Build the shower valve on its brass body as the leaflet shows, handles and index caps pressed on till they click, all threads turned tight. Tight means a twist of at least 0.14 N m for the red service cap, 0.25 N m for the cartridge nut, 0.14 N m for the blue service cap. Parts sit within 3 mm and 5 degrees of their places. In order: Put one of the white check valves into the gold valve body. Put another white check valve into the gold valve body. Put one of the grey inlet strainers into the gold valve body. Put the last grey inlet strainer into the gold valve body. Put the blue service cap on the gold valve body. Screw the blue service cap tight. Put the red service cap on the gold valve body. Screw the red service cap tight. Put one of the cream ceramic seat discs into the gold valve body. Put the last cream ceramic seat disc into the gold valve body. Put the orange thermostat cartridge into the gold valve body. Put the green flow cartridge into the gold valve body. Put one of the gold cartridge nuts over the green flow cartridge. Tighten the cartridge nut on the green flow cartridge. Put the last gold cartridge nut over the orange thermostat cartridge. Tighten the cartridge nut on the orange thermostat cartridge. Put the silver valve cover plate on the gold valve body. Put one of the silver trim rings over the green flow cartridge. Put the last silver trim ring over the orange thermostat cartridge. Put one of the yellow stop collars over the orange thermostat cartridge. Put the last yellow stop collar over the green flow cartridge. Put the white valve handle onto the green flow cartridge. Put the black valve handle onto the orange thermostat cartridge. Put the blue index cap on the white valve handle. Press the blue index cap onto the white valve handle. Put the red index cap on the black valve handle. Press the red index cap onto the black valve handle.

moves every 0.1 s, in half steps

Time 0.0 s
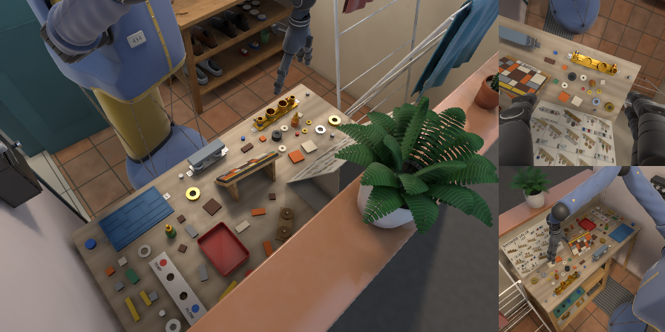C556 R540675462500600500555500583152t500408677i515590678m485590678e445567406

R500498502
hold
R498498504
Re506500498
hold
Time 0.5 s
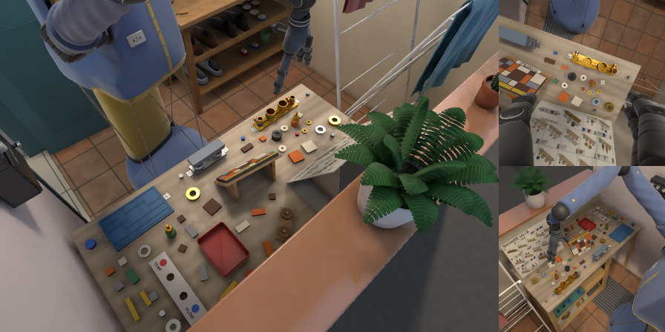C556 R540675462500600500555500583152t500408677i515590678m485590678e445566406

Re510496495
Re512496493
R500500502e512492493
Re512494493
Re512490493
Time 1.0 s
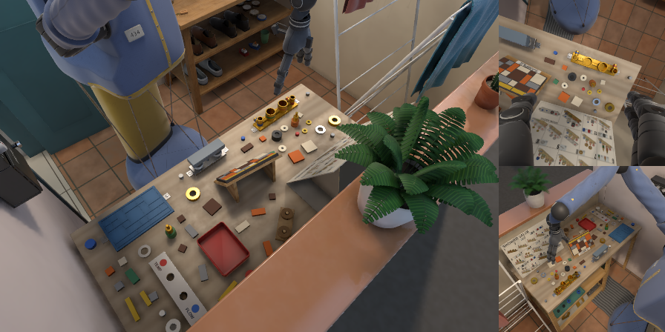C556 R540675462500600500555500583152t500408677i515590678m485590678e447564405

Re512488493
Re513488491
Re515488491
Re515486491
Re515486491
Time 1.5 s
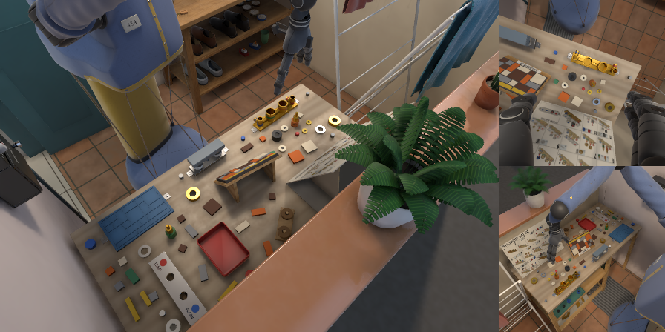C556 R540675462500600500555500583152t500408677i515590678m485590678e450559403

Re515486491
Re515486491
Re516486493
Re516488493
Re516488493
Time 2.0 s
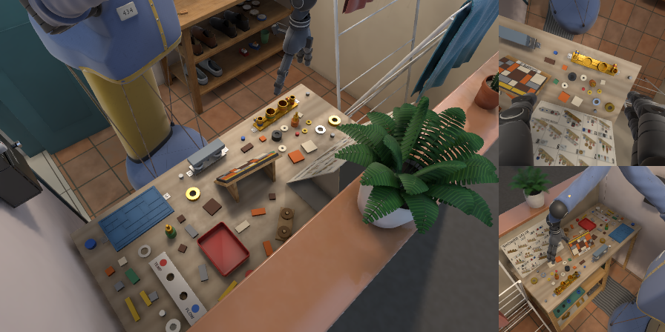C556 R540675462500600500555500583152t500408677i515590678m485590678e453554401

Re516486493
Re516486495
Re516488495
Re516488495
Re516488495
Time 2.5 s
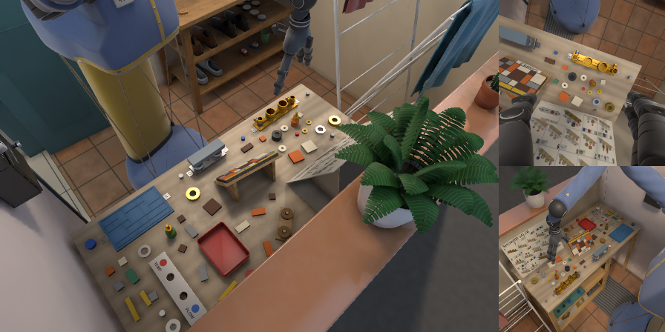C556 R540675462500600500555500583152t500408677i515590678m485590678e457550400

Re516488495
Re516488495
Re516486497
Re516486497
Re516486497
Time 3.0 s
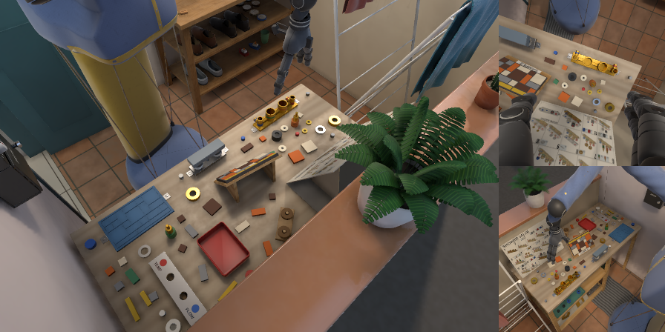C556 R540675462500600500555500583152t500408677i515590678m485590678e460545399

Re514488497
Re512492497
Re510494499
Re508496499
Re508498499
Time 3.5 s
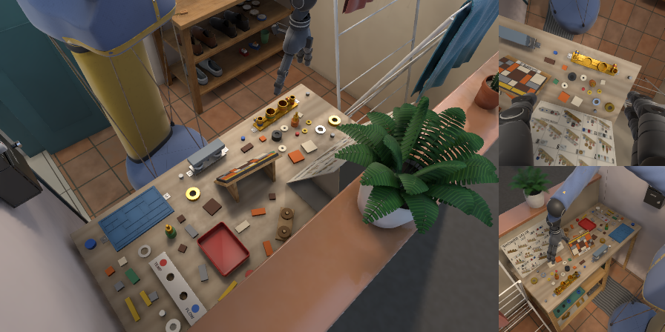C556 R540675462500600500555500583152t500408677i515590678m485590678e463541399

Re508498499
hold
Re506500500
hold
hold
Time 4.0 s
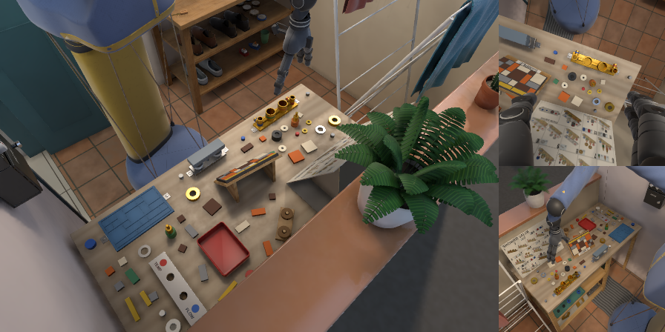C556 R540675462500600500555500583152t500408677i515590678m485590678e464540398

hold
hold
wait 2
R498496502
R498496500
R496496498 B501501501
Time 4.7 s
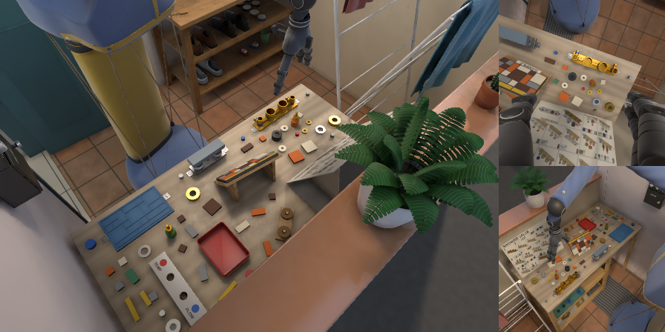C556 R540675461500600500555500583152t500408677i515590678m485590678e463540398

R494496498 B501503501
R492498497 B502504502
R490498497498502500500 B502504502
R488498493 B503504502
R483498489 B503505503
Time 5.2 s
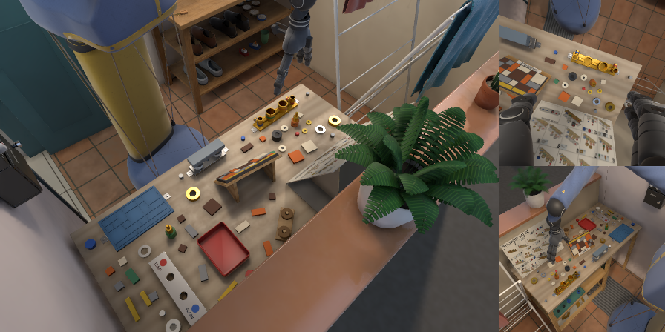C556 R540675461500600499555500583152t500408677i515590678m485590678e465540398

R481496487 B503507503
R481498489500502500500 B504507504
R481496487 B505508504
R479498483 B505509504
R477498483500502500500 B505509504
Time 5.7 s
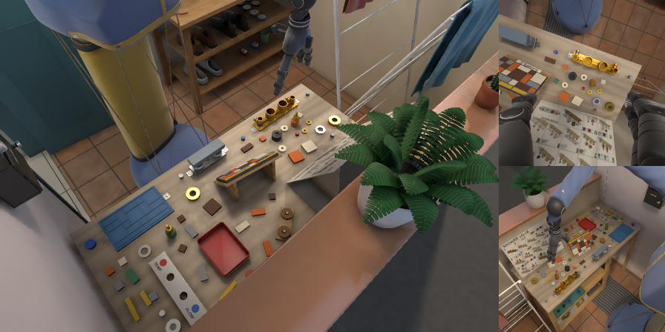C556 R540675461501600500555500583152t500408677i515590678m485590678e466539396

R473498484 B505509505
R471496480500502502500e481496479 B505510506
R471498478500502502500 B506511506
R471498478500502500500 B507512506
R468500476500502500500 B507513506
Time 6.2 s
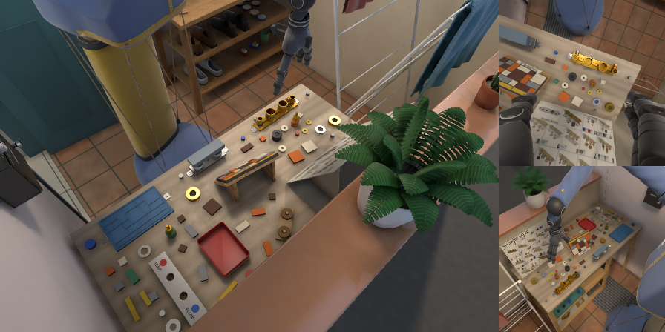C556 R540675461501600500555499584152t500408677i515590678m485590678e469538394

R468498476498504500500 B507513506
R464498474 B507513507
R464498474500502502500e472498474 B507513507
R462498472500502502500 B508514507
R464496472500504500500 B508514507
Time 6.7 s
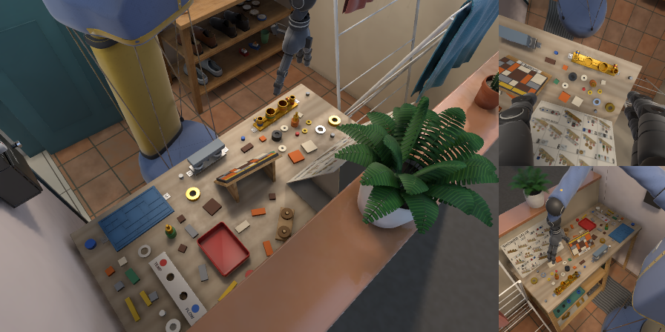C556 R540675461500600500555500583152t500408677i515590678m485590678e472538393

R462496472 B508515508
R462498472500502500500 B508515508
R460498470500504500500e464498470 B508515508
R460498468 B508516508
R460496470498504502500 B508516508
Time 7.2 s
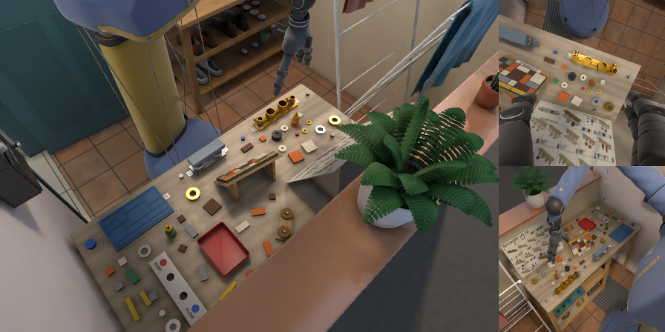C556 R540675461501600500555499583152t500408677i515590678m485590678e474537391

R460498470 B509516508
R460498470500502500500 B509515508
R460498468500504500500 B509515508
R458498469e460500470 B508516508
R460498468e460498472 B508516508
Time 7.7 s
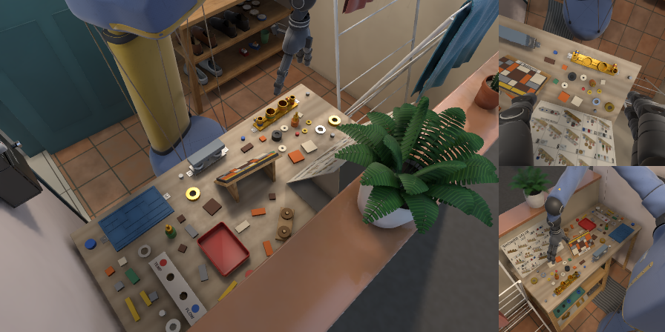C556 R540675461501600500555500584152t500408677i515590678m485590678e476537390

R460496470500504500500e458502471 B508515508
R460496470 B509515508
R460498470500504502500 B509515507
R462500470 B508515507
R462498472498502500500 B508515507
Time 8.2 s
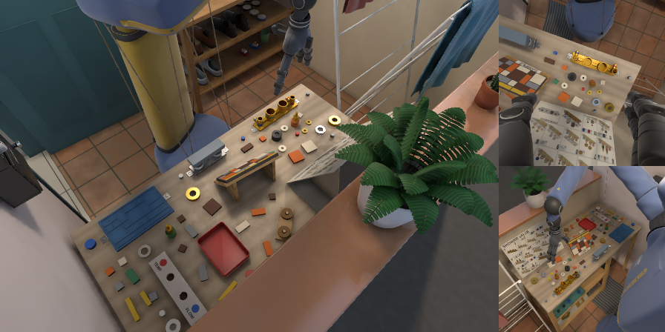C556 R540675461500600500555500583152t500408677i515590678m485590678e477537389

R462496472498504500500 B508515508
R464496474e458502475 B507514507
R466498474500502500500e458504477 B507513507
R466498476500502500500e458506475 B507513507
R466498474e460510476 B507513506
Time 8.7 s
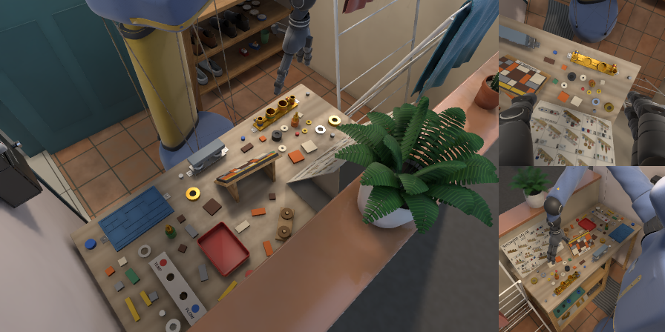C556 R540675462501600500555500584152t500408677i515590678m485590678e477538389

R471498478500504500500e461506478 B507512506
R469498480e463510480 B507511506
R471498482 B506511506
R473498480500502502500 B505510505
R475496482 B505509505
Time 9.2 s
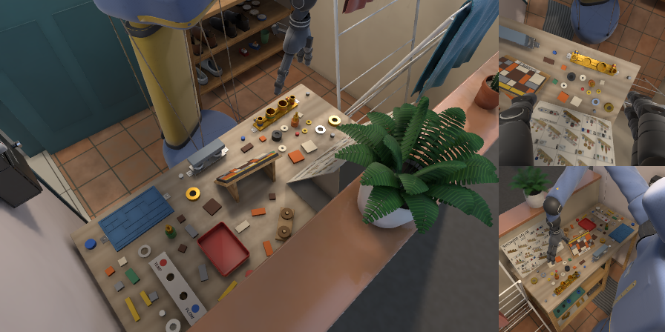C556 R540675462500600500555500583152t500408677i515590678m485590678e477539389

R475496484498502500500 B505509504
R479498485498502500500 B505509504
R481498487 B504508504
R483498491500502500500 B503506504
R483496491 B503506503
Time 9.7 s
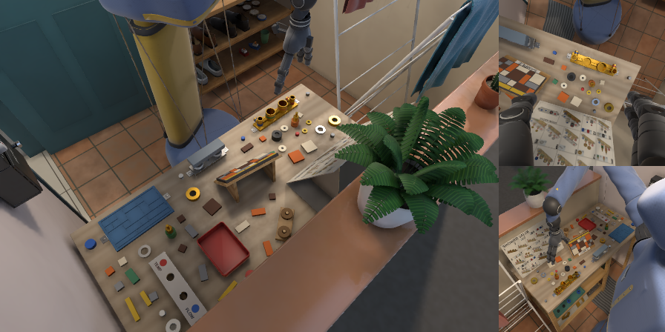C556 R541675462500600500555500583152t500408677i515590678m485590678e476541389

R485496491e479502491 B503505502
R488498495 B503504502
R490498497 B502504502
R492498497
B501502501
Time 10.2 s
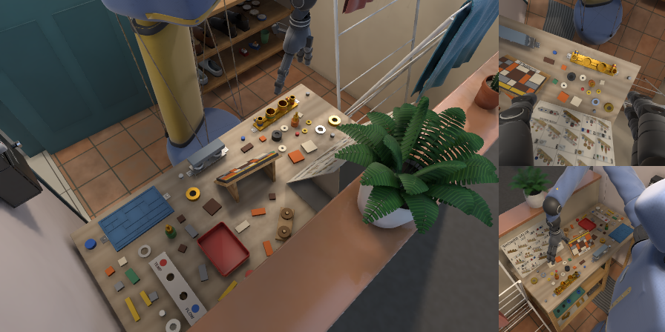C556 R541675462500600500555500584152t500408677i515590678m485590678e476541389

R494498500
hold
hold
hold
hold
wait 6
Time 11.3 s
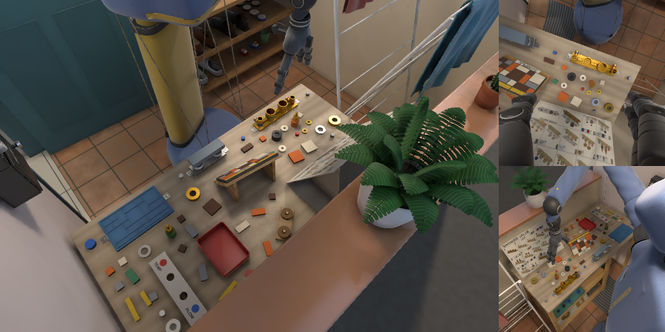C556 R540675462500600500555500584152t500408677i515590678m485590678e476541389

hold
hold
R490502497500496500500t500506500i500494500m500494500e483520487
R477506489500494500500t500512500i500488500m500488500e466538474
R461514480500490500500t500511500i500489500m500489500e448554463
R450518473500486498500t500509499i500490499m500490499
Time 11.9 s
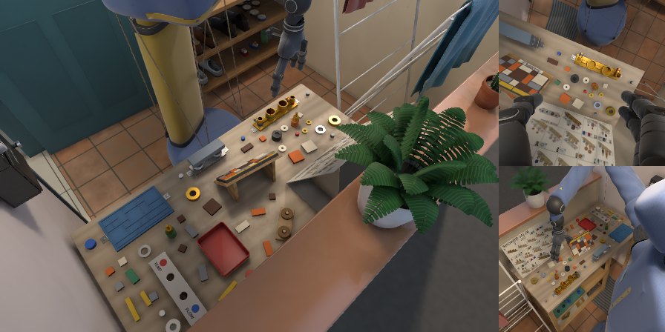C556 R535677458501600500550500587136t500420677i515578679m485578679e470547385

R442522468500482500500t500507499i500489499m500489499
R442522470500482500500t500506500i500489500m500489500
R444522470500482500500t500506500i500488500m500488500
R444522470500484500500t500507500i500487500m500487500e420534477
R444522470500484500500t500508500i500488500m500488500e416544477
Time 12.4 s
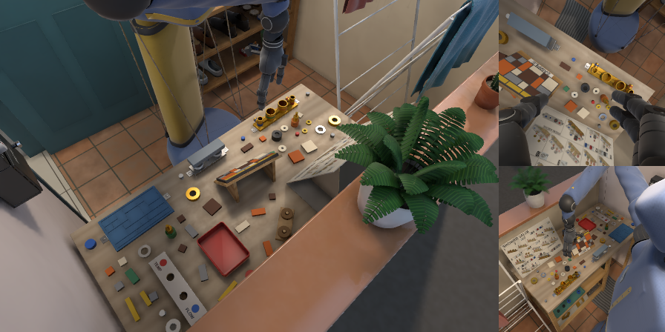C556 R520684449501600501535499594107t500431677i515560678m485560678e451557378

R444522470500482500500t500508500i500488500m500488500e408564476
R442524468500482500500t500509500i500488500m500488500e405568480
R442522468500484500500t500509500i500488500m500488500
R444522470498484500500t500510500i500488500m500488500
R444522470498482500500t500510500i500488500m500488500
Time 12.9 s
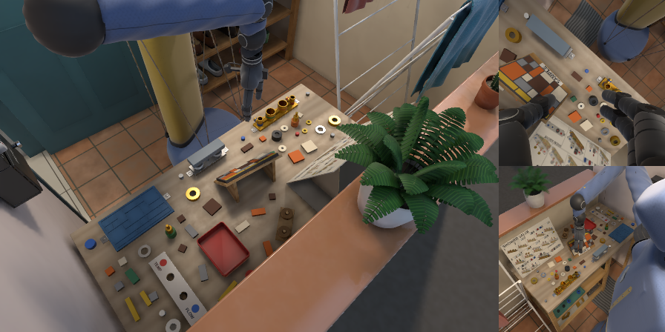C556 R505691440501600502519498598076t500444677i515542678m485542678e428571374

R444522470500482500500t500509500i500488500m500488500
R444522470500484500500t500511500i500488500m500488500
R444522470500484500500t500512500i500488500m500488500
R444522470500484500500t500512500i500494500m500494500
R442522468498482502500t500512500i500495500m500495500
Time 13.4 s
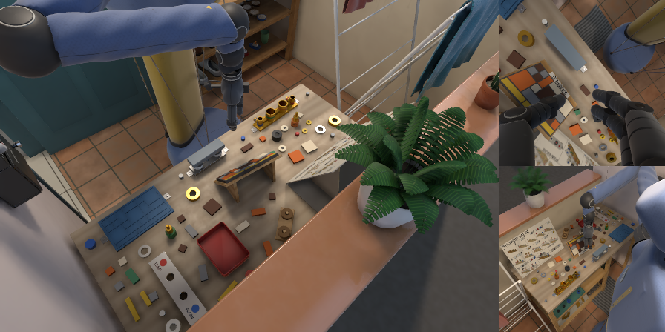C556 R490697430501600503504497600044t500461677i515527678m485527678e403584375

R444522468498482502500t500512500i500496500m500496500
R446522469500484500500t500512500
R444522470500484500500t500507498i500493498m500493498
R442522468498482500500t500503500i500499500m500499500
R442522468498482500500t500506498i500496499m500496499e420512531
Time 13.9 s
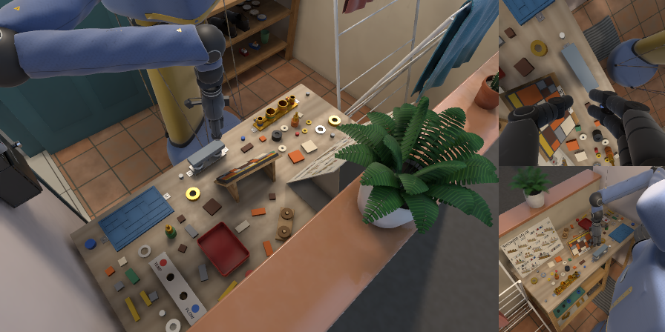C556 R476704421500600503488497599026t500474676i515522677m485522677e379597382

R444522468500484500500t500515495i500490497m500490497e430482529
R436526464500480502500t500502500i500499500m500499500e422472533
R421530453500476500500t500496502i500505501m500505501e405476546
R408530446500474500500e397466551
R406536444498474500500
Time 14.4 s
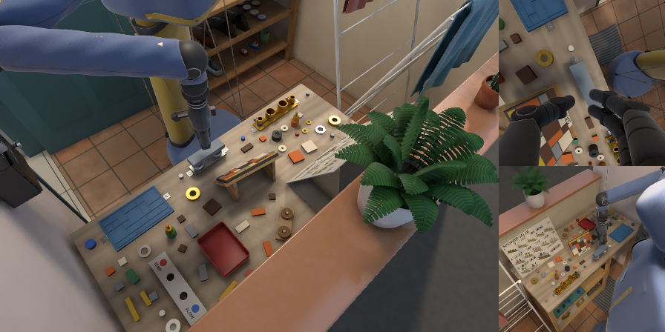C556 R464709415499600504475496597024t500476676i515523677m485523677e366594388

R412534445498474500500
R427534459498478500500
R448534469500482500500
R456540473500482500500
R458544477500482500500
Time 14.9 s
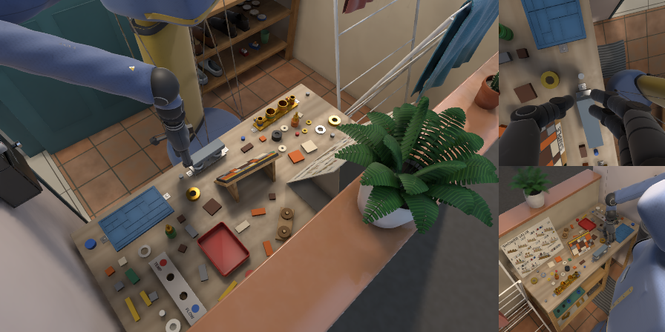C556 R448720404498600504457496590026t500475676i515523678m485523678e351590397

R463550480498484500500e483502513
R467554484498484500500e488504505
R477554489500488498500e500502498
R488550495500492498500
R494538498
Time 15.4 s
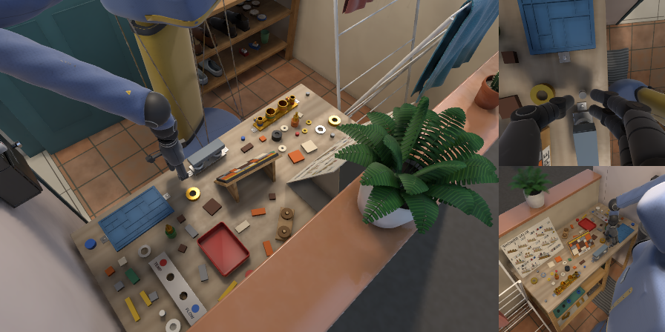C556 R441735400498600504447496585026t500475676i515523678m485523678e351591397

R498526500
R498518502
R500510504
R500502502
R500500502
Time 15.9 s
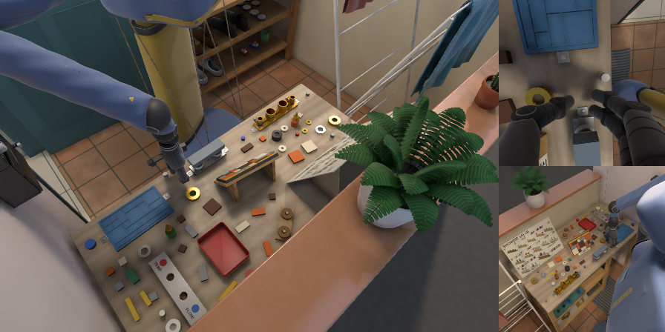C556 R441739400498600503447496585026t500475676i515523678m485523678e353591395

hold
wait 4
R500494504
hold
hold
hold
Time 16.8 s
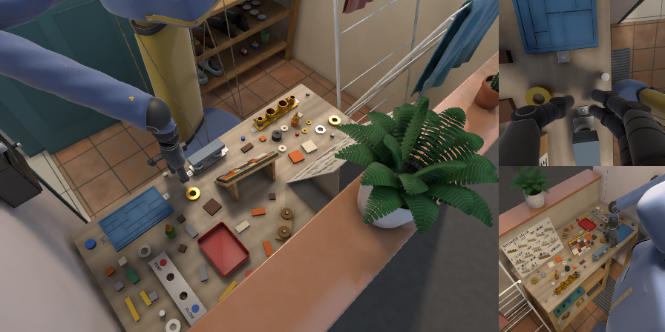C556 R441739400498600503447496585026t500475676i515523678m485523678e353590396

R490484507
R477472510500498502500
R455476515500490502500
R439490520500484500500e446486540
R443504518500486500500e456492533
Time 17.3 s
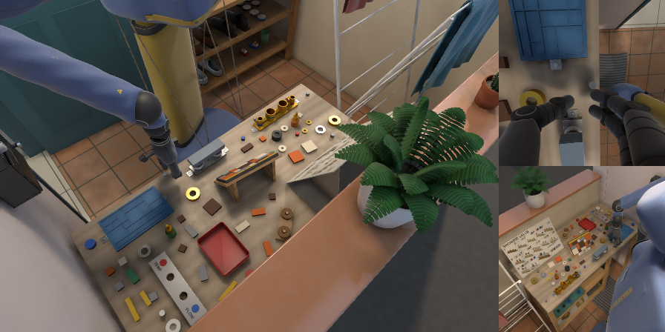C556 R433735402497600503442496581026t500475676i515523678m485523678e345588402

R461512513500492500500
R480516505
R494514504
R500506502
R500502502
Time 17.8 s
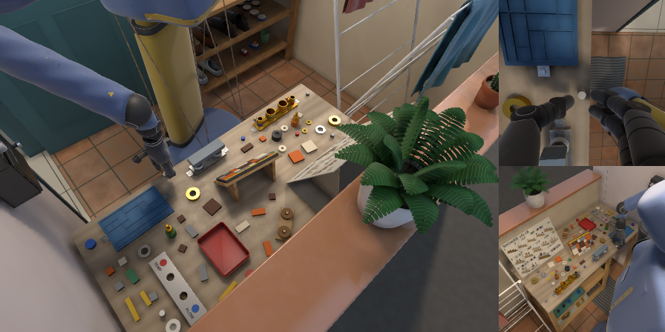C556 R428739404497600503439496579026t500475676i515523678m485523678e342587403

hold
hold
hold
R502500502
R502504500
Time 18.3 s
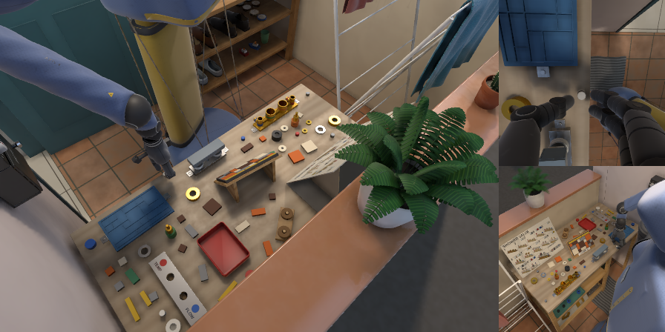C556 R428739404497600503439496579026t500475676i515523678m485523678e342587403

R502506498
R502508500
R500510502
R500510502
R500508502
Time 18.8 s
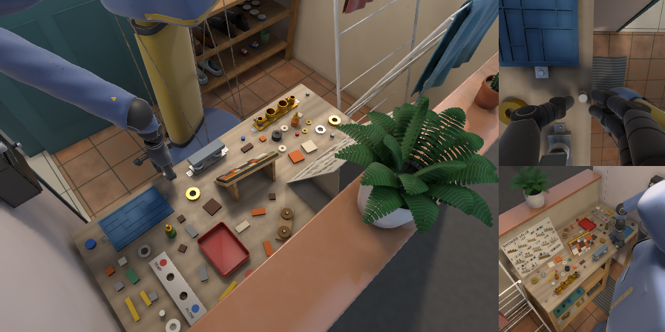C556 R428742403497600503439496579026t500475676i515523678m485523678e345588402

R500508502
R500508502
R500508502
R500508502
R500510502e504508498
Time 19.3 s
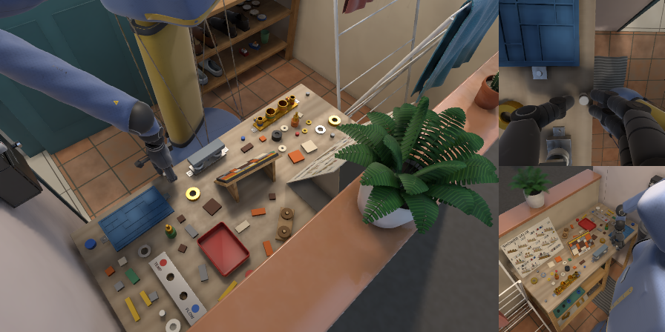C556 R428745403497600503439496579025t500476676i515523678m485523678e346588400

R500496502
R498496504
Rt500499501
hold
hold
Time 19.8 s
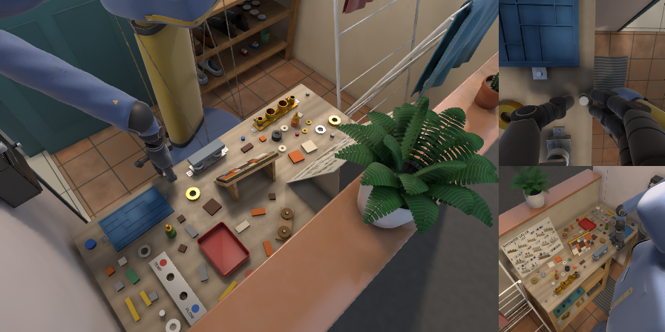C556 R428745403497600503439496579026t500476676i515523678m485523678e346589401

hold
R500496502t500505500i500496500m500496500
R498494500
Rt500505500
R498496500t500505500i500496500m500496500
Rt500505500i500496500m500496500
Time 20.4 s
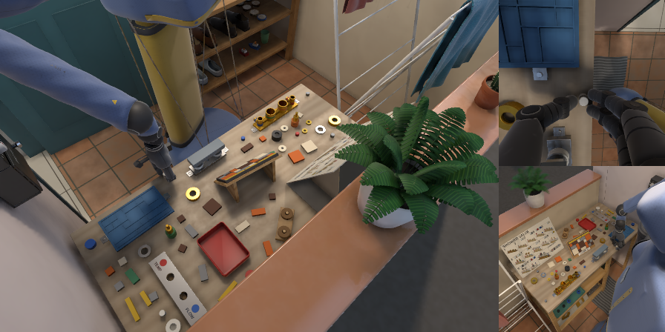C556 R427744403497600503439496579014t500482677i515519678m485519678e345588401

Rt500505500
Rt500505500i500496500m500496500
Rt500501500i500501500m500496500
Rt500499500
Rm500496501
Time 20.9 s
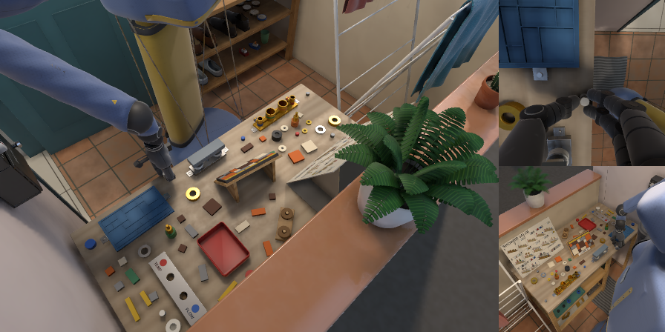C556 R427744403497600503439496579009t500485677i515518678m485513678e345588401

Rm500496500
Rm500495500
Rt500501499m500499499
Rt500504498i500498499m500498499
Rt500506498i500497499m500498499
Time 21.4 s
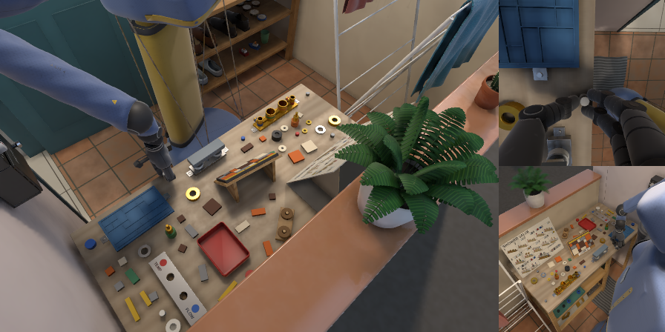C556 R427744403497600503439496579006t500486676i515518678m485510677e345588401

Rt500504499
R500494502
R500474502i500496499
R504448506t500503499
R521416517500498500500e473492522
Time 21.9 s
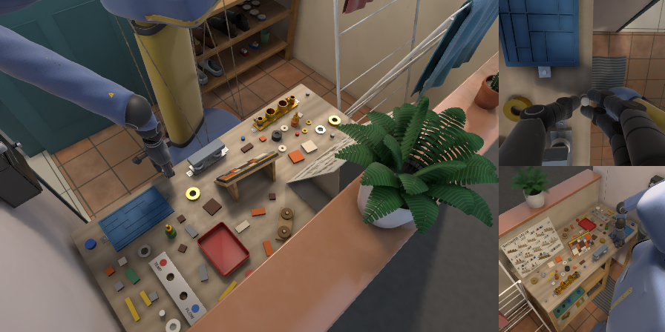C556 R428737404497600503439496579004t500487676i515518678m485508677e343587403

R542398531t500504499i500496499e485496513
R571412550t500505498i500495498m500498499e525506480
R594442564502498502500e571518445
R611474573502496502500t500505498i500494498m500497499e607524423
R613494573502496502500e629526420
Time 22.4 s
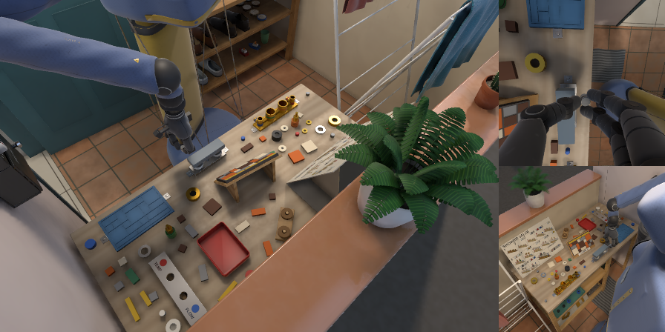C556 R450721418498600503437496577002t500488676i515518677m485507677e353589396

R607502573e637526423
R603502572500498502500m500499500
R597504572500496500500
R597504572
R595504570502498500500
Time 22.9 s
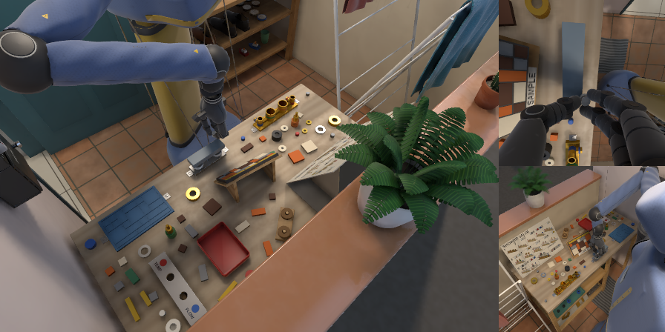C556 R476723437497600504435495576002t500488676i515518677m485507677e392597378

R597504570e652522470
R597504568500498500500
R597504568500496500500
R595506570
R592508566e641518509
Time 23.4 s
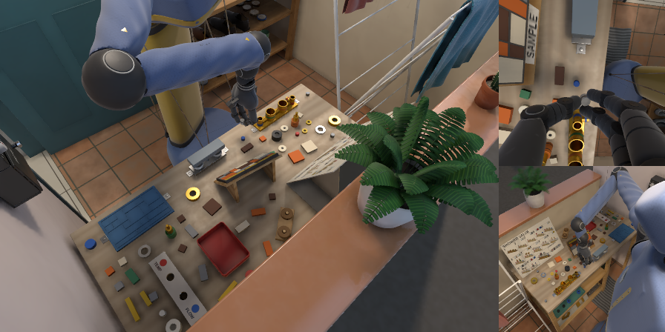C556 R502725455496600504434494575002t500488676i515518677m485507677e436603373

R588510562500498498500
R571510552
R553512541
R532514526
R513514515
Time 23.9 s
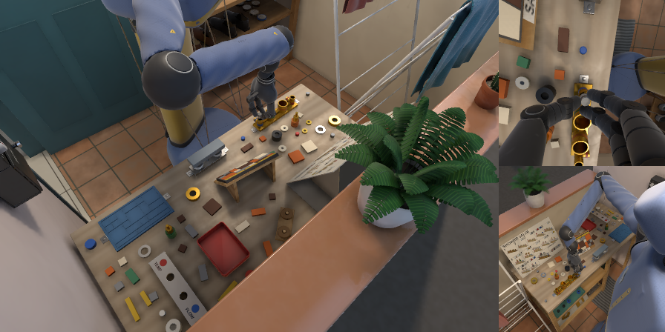C556 R517729465496600504433494574002t500488676i515518677m485507677e463608377

R504510506
hold
R500500502
hold
hold
hold
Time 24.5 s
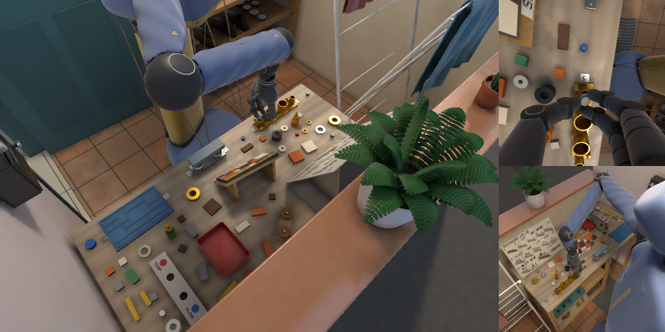C556 R518730465497600504433495574002t500488676i515518677m485507677e464609378

hold
hold
R496498504
hold
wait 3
R500494506498500502500
